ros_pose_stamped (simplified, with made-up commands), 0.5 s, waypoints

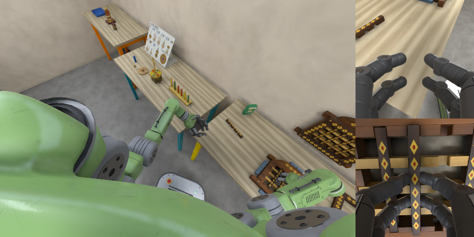R 334 -514 34, 5 -4 -100, -50 -87 1, 6, tips 18 -10 146, 18 12 146, -18 12 146, -18 -10 146. L 450 -13 106, -7 -82 -57, -100 9 0, 23, tips 18 20 147, 18 -19 146, -18 -19 146, -18 19 147. Base. Camera 94 22 839, 46 17 -87, 35 -94 0
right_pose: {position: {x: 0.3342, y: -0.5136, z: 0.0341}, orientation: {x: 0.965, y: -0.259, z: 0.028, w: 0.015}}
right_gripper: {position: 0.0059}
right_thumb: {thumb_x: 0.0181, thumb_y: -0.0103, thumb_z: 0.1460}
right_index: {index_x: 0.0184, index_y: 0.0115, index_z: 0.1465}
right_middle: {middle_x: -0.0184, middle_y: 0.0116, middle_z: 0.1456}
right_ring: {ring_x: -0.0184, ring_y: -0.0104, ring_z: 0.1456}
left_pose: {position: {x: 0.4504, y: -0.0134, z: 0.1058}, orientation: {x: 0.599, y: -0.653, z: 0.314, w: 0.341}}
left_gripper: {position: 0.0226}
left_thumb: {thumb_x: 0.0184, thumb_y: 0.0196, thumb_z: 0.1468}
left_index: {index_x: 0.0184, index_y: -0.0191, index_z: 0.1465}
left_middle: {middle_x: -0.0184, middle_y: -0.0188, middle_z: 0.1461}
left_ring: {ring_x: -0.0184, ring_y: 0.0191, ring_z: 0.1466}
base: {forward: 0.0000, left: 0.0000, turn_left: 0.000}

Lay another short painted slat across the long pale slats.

right_pose: {position: {x: 0.3340, y: -0.5125, z: 0.0143}, orientation: {x: 0.965, y: -0.259, z: 0.028, w: 0.015}}
right_gripper: {position: 0.0000}
right_thumb: {thumb_x: 0.0178, thumb_y: 0.0178, thumb_z: 0.1289}
right_index: {index_x: 0.0184, index_y: -0.0313, index_z: 0.1155}
right_middle: {middle_x: -0.0184, middle_y: -0.0278, middle_z: 0.1184}
right_ring: {ring_x: -0.0184, ring_y: 0.0278, ring_z: 0.1200}
left_pose: {position: {x: 0.4500, y: -0.0136, z: 0.1045}, orientation: {x: 0.600, y: -0.653, z: 0.313, w: 0.340}}
left_thumb: {thumb_x: 0.0184, thumb_y: 0.0188, thumb_z: 0.1468}
left_index: {index_x: 0.0184, index_y: -0.0184, index_z: 0.1464}
left_middle: {middle_x: -0.0184, middle_y: -0.0183, middle_z: 0.1461}
left_ring: {ring_x: -0.0184, ring_y: 0.0182, ring_z: 0.1463}
base: {forward: 0.0001, left: 0.0001, turn_left: 0.000}
